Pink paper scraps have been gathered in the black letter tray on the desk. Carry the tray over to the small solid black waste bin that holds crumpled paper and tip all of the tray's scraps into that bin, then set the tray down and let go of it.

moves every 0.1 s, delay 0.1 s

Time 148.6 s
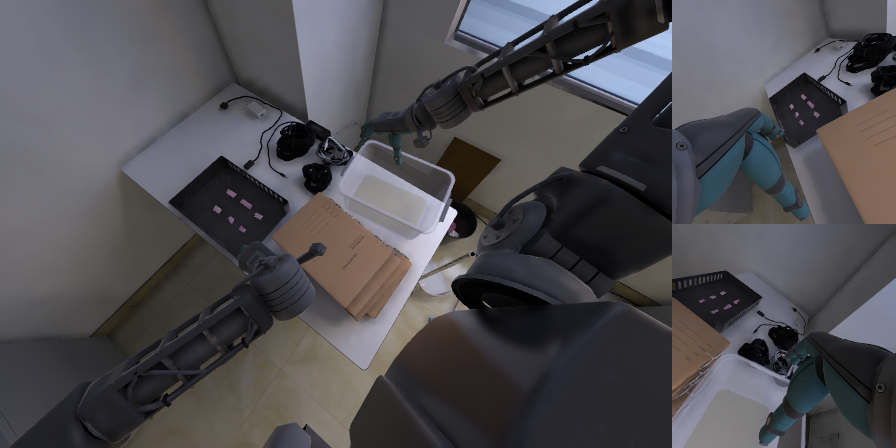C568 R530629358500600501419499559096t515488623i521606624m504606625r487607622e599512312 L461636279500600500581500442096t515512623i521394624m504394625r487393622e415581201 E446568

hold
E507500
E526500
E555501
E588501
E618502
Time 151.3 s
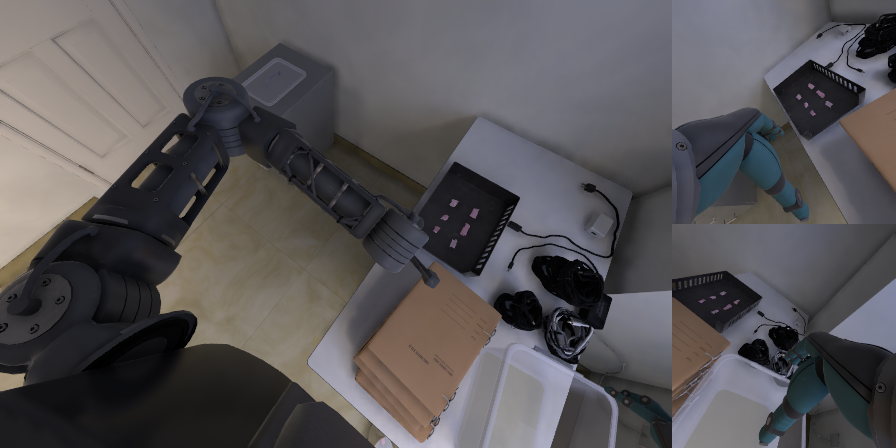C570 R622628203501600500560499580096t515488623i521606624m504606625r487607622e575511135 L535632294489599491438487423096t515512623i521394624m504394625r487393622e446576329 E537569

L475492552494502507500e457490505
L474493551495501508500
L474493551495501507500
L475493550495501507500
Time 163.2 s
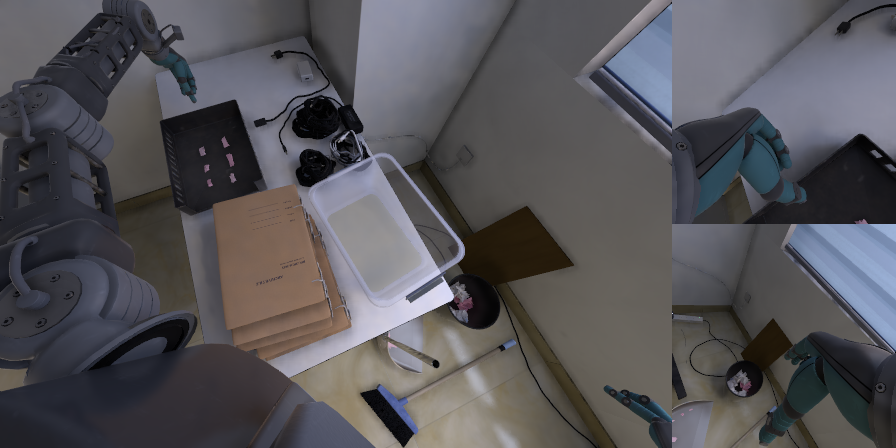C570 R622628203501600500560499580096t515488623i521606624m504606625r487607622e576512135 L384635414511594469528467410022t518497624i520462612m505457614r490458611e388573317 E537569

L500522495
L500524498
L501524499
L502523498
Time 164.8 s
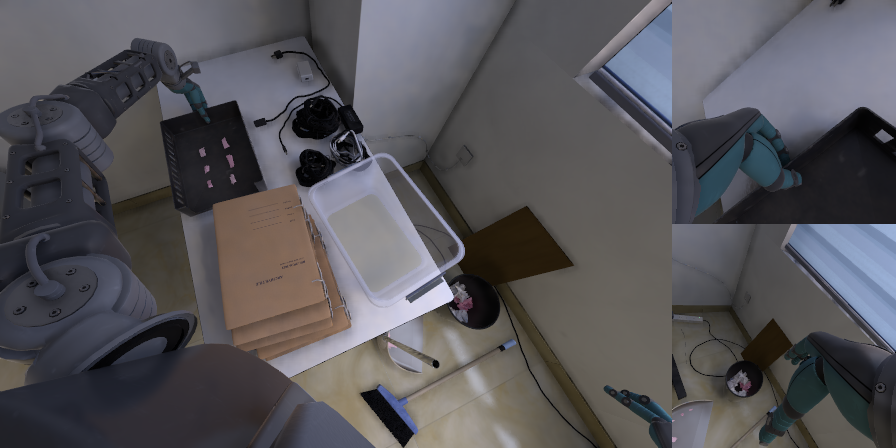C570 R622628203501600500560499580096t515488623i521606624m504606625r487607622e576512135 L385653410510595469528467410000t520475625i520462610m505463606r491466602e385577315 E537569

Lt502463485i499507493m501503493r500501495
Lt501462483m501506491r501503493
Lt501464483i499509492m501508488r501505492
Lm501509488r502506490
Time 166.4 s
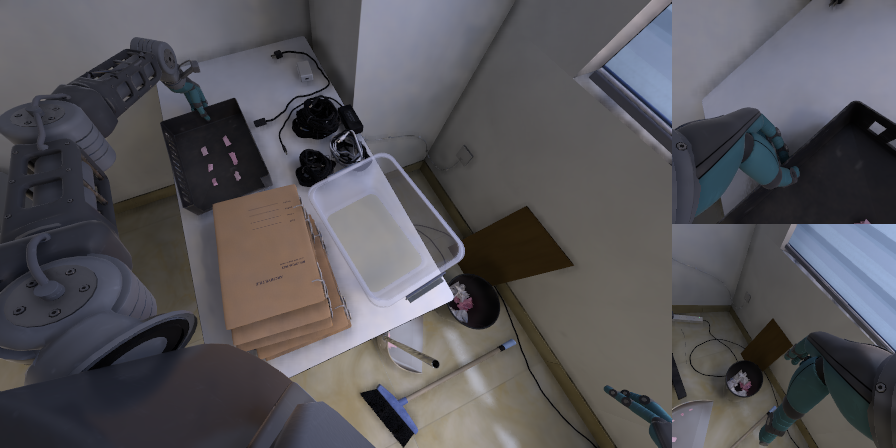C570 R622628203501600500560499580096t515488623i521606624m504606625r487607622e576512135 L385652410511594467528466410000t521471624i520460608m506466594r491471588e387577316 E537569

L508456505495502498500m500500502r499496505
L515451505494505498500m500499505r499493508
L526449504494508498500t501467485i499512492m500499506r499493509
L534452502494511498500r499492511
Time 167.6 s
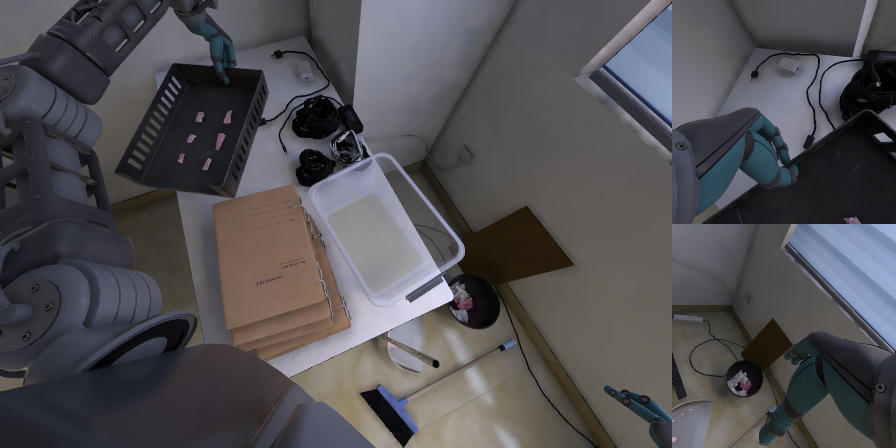C570 R622628203501600500560499580096t515488623i521606624m504606625r487607622e576512135 L428611399490590458477457413000t520469623i520458609m506464595r491466593e388567317 E537569

L545489465498520500500m500505502r499507489
L544489464498520500500m500505501r500505494
L543490462498520500500m500506500r500499503
L542491460498519500500
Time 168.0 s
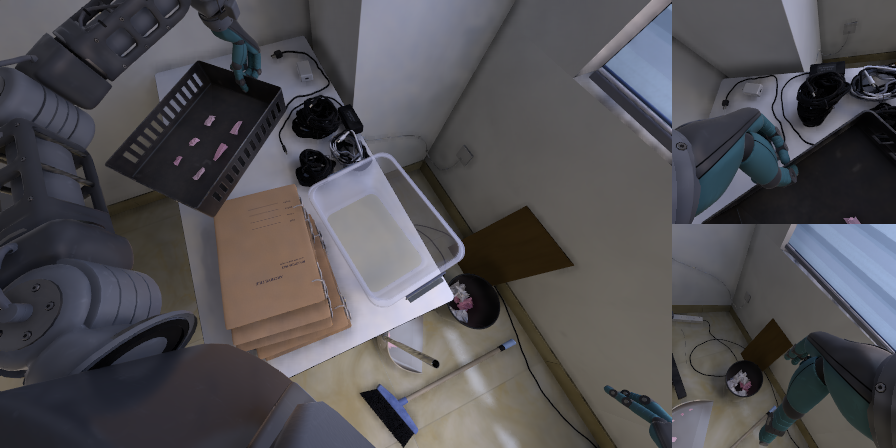C570 R622628203501600500560499580096t515488623i521606624m504606625r487607622e576512135 L446607385478590463453457422000t520469623i520458609m506465595r490473584e387567316 E537569

L541492458498519500500
L539493456498520500500m500501501r500495508e504496501
L537493455498520500500m500502501r500492511
L536493455499519500500m500502502r500491512
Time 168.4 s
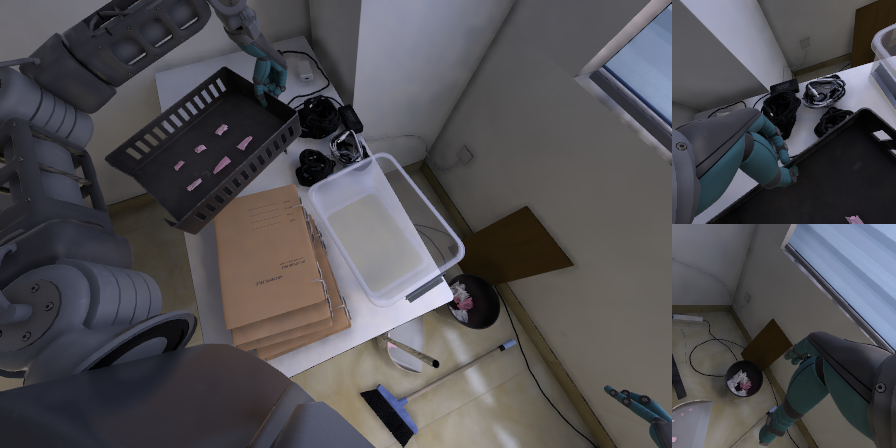C570 R622628203501600500560499580096t515488623i521606624m504606625r487607622e575511135 L461604368470591471434458438000t520469623i520458609m505464596r491469590e387566316 E537569

L535494454499519500500m500503502r499491511
L534495453498519501500m500505502r499497504
L531495454498518501500m500506501r500504496
L527495457499516501500
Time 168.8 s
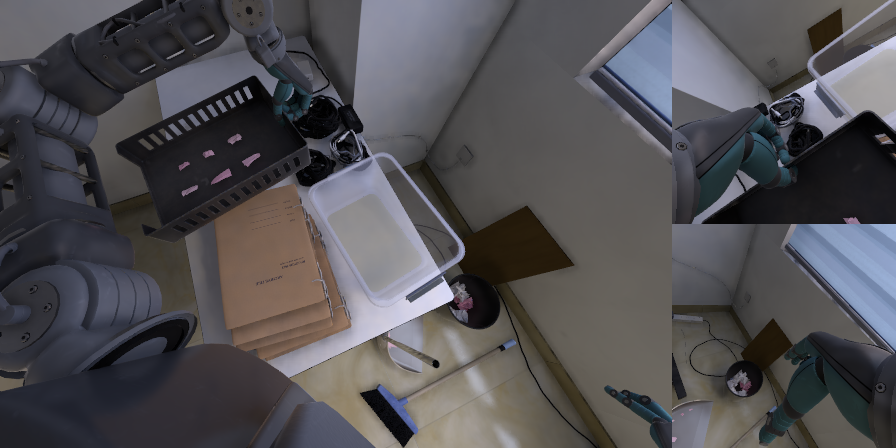C570 R622628203501600500560499580096t515488623i521606624m504606625r487607622e575511135 L475602349464591480419459457000t520469623i520458609m506464596r490462599e390566318 E537569

L522496462499514501500
L518496469499512501500e511495506
L511498481498507501500m500501501r501504494
Lm500502501r501506491
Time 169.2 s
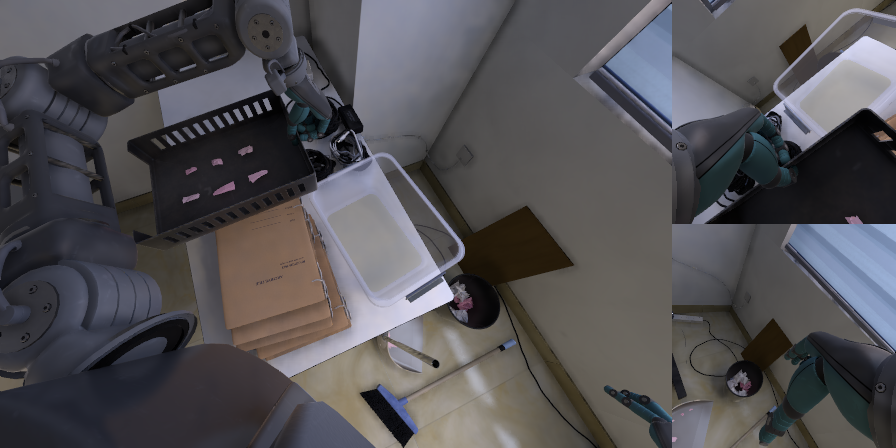C570 R622629203501600500560499580096t515488623i521606624m504606625r487607622e576512135 L482601337462591487413460471000t520469623i520458609m506465596r490466595e393565320 E537569

L500500500499500502500r501507489
Lm500503502r501507490
L500499501499500503500m500504502r500505496
Lm500506501r500498505
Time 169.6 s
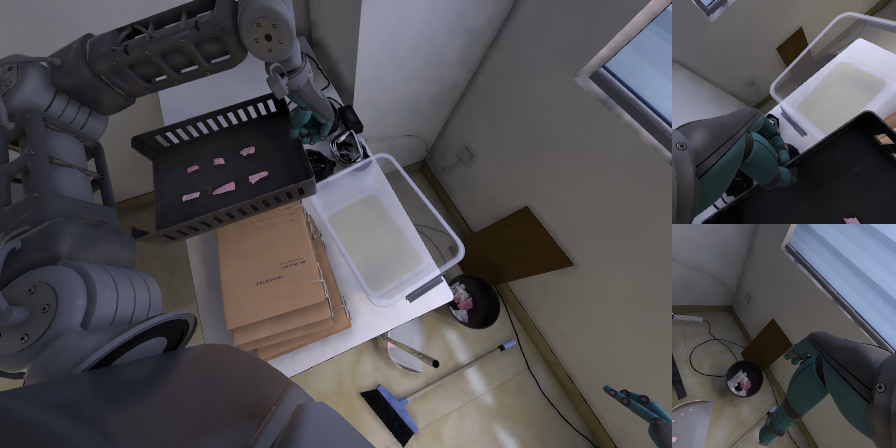C570 R622629203501600500560499580096t515488623i521606624m504606625r487607622e576512135 L483602337461591486413459472000t520469623i520458609m505464596r492473583e393565320 E537569

hold
hold
Lm500502501r499493509
L500499500r498492510
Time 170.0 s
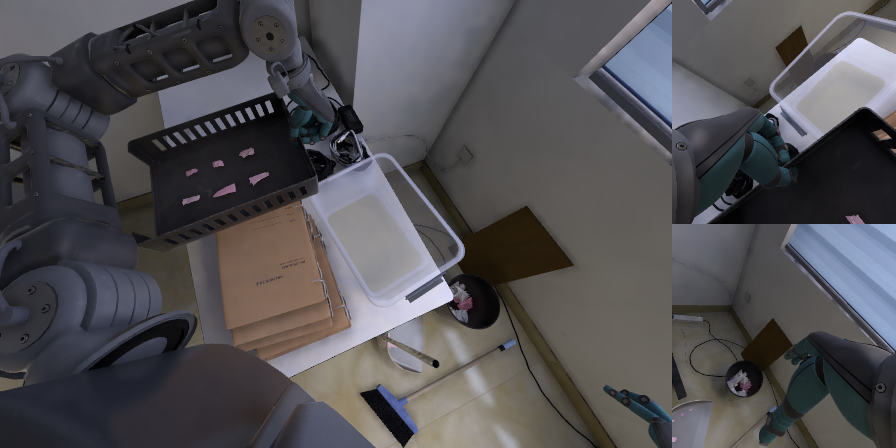C570 R622629203501600500560499580096t515488623i521606624m504606625r487607622e576512135 L483602337461591486414458472000t520469623i520458609m505465596r491470589e393565320 E537569

Lr498491512
L500499499m500504501
Lr501503498
Lm501506500r502507492
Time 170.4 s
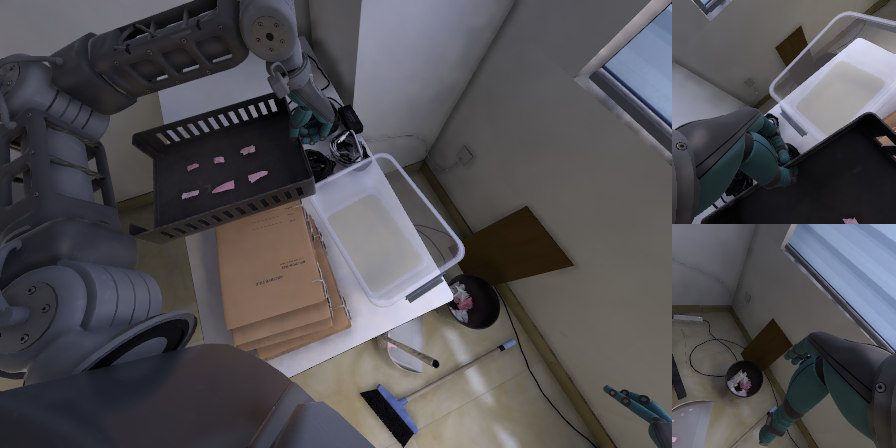C570 R622629203501600500560499580096t515488623i521606624m504606625r487607622e576512135 L483602336461591486414458472000t520469623i520458609m505464596r490462600e393565320 E537569

hold
Lm500502501r501505493
L500500501499500504500r500504493
L501501501498500506500r499504493
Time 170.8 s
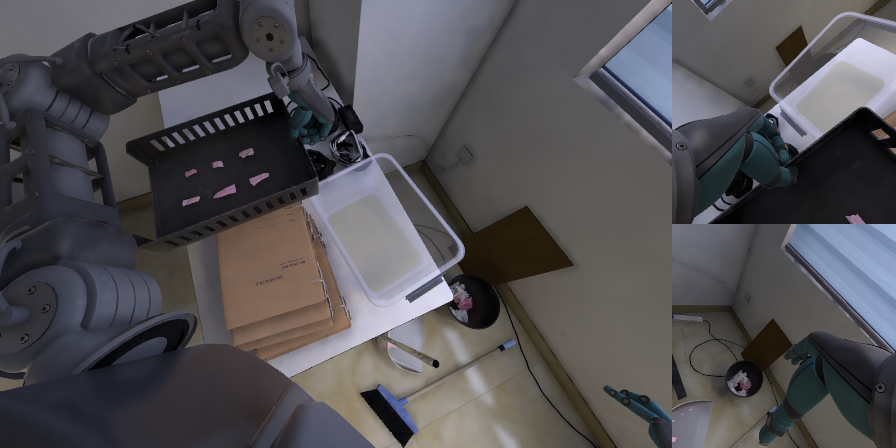C570 R622629203501600500560499580096t515488623i521606624m504606625r487607622e576512135 L482602336460591486414458472000t520469623i520458609m506465596r491468591e394565320 E537569

L502501501497500507500m499503502r499504495
L502501501497500507500m499504502r499502500
L501501501498500506500m499505501r500498506
L501500500
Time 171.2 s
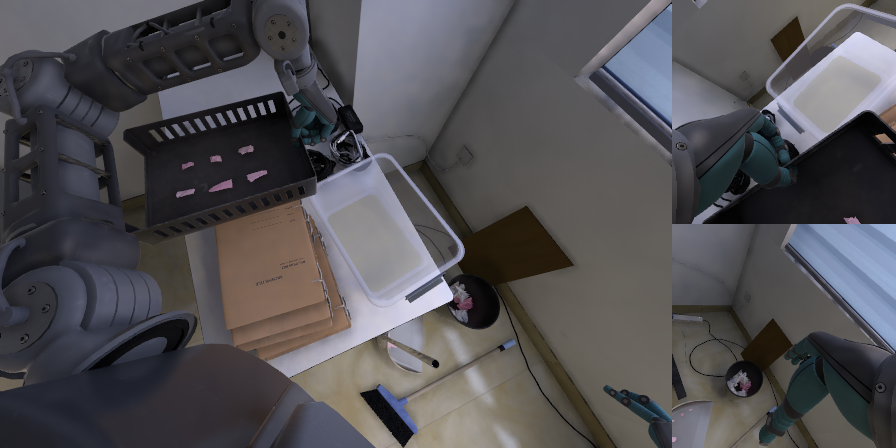C570 R622629203501600500560499580096t515488623i521606624m504606625r487607622e576512135 L483602337454587483417451473000t520469623i520458609m505464596r490471588e398565322 E537569

hold
hold
hold
B502499496
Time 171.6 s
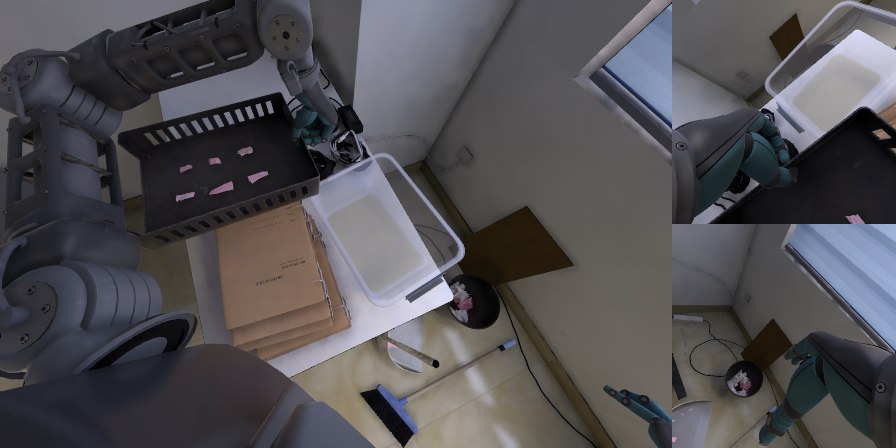C570 R622629203501600500560499580096t515488623i521606624m504606625r487607622e576512135 L483602337453587483417450473000t520469623i520458609m505464596r490470589e398565323 E537569

B506497488
B512493477
B517490467
B522488458
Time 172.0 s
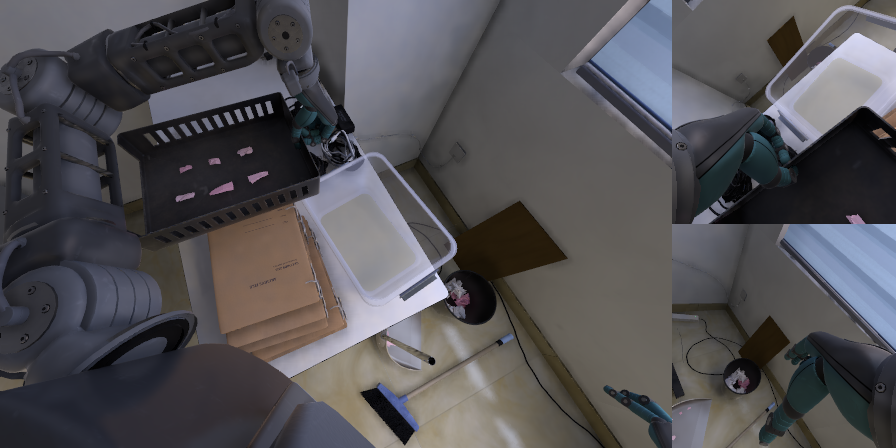C570 R622629203501600500560499580096t515488623i521606624m504606625r487607622e576512135 L483602337453587483417450473000t520469623i520458609m505464597r490470589e398565323 E537569

B527487450
B532485442
B537484435
B543484429
